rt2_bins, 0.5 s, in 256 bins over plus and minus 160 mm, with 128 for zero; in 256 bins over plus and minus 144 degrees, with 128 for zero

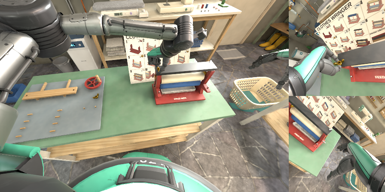R 464 -437 252, 0 1 -100, 93 36 0, 96, tips 15 -12 123, 21 106 124, 4 106 125, -13 107 122, -28 104 102. L 505 -19 218, -3 0 -100, -84 -55 3, 3, tips 15 -34 124, 16 -60 125, 7 -45 65, -10 -43 58, -22 -42 52. Base. Head 6 50. Camera 112 8 546, 57 7 -82, 11 -99 -1

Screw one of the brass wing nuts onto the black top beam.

0 128 128 128 128 128 128 0 128 128 128 128 128 128 128 128 128 128 128 128 128 128 128 130 127 127 127 128 84 255 129 126 127 128 130 127 128 128 128 128 128 127 128 128 128 128 128 128 128 128
